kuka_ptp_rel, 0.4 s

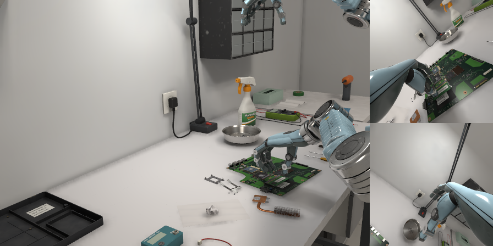R joints 93 45 -38 99 54 -104 57, 596 -58 459, 0 0 -100, 100 0 0, 108, tips 16 23 126, 25 155 127, 7 155 127, -11 156 122, -28 156 103. L joints 23 54 -47 132 6 -69 63, 450 123 50, 1 0 -100, -98 18 -1, 30, tips 16 -68 128, 25 -114 128, 6 -115 127, -12 -114 123, -28 -118 106. Torso joints 373. Camera 36 1075 491, 59 -75 -28, -79 -61 -4

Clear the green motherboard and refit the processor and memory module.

R: PTP_REL {A1 0.02, A2 0.05, A3 0.03, A4 0.01, A5 0.03, A6 -0.02, A7 -0.01}
L: PTP_REL {A1 1.17, A2 13.79, A3 9.55, A4 2.23, A5 15.67, A6 6.28, A7 -1.94}
L: GRIP(48.0)
L: SET_thumb({thumb_x -0.8, thumb_y 0.9, thumb_z -0.4})
L: SET_ring({ring_x -0.8, ring_y -3.9, ring_z -0.7})
L: SET_little({little_x -0.9, little_y -2.7, little_z 0.5})
